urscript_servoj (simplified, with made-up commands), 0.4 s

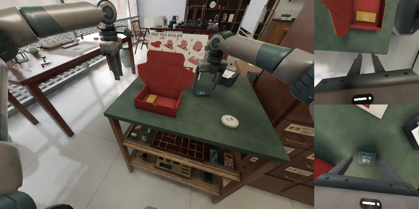R joints 99 18 -92 63 -87 88 -148, 780 -117 51, 13 4 -99, 23 -97 0, 106. L joints 120 45 -107 86 110 -95 -44, 641 333 146, -1 0 -100, -99 -13 1, 36. Torso joints 518. Base. Head 13 41. Camera 139 20 432, 74 17 -65, 22 -98 0
right: servoj([1.7306, 0.3181, -1.6049, 1.1068, -1.5150, 1.5297, -2.5870])
right: rq_move(43)
left: servoj([2.0868, 0.7824, -1.8753, 1.5053, 1.9239, -1.6666, -0.7606])
left: rq_move(183)
set_torso([0.518])
set_base([0.000, 0.000, 0.0000])
set_head([0.2199, 0.7069])

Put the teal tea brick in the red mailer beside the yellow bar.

right: servoj([1.6899, 0.3225, -1.6178, 1.1204, -1.5389, 1.4919, -2.5740])
right: rq_move(47)
set_head([0.2216, 0.7082])
